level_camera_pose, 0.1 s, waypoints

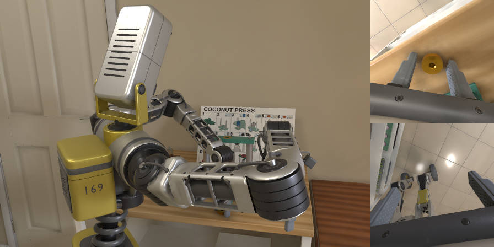R 205 505 837, 0 100 0, 37 0 -93, 110. L 107 705 1200, 0 100 0, -54 0 84, 48. Base. Camera 720, -1 30 95, 100 3 0
R551626459500600500537500407110 L527676550500600500446500584048 B500500500

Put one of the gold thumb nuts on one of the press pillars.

R551626459500600500538500407110 L527676550500600500446500584022 B500500501
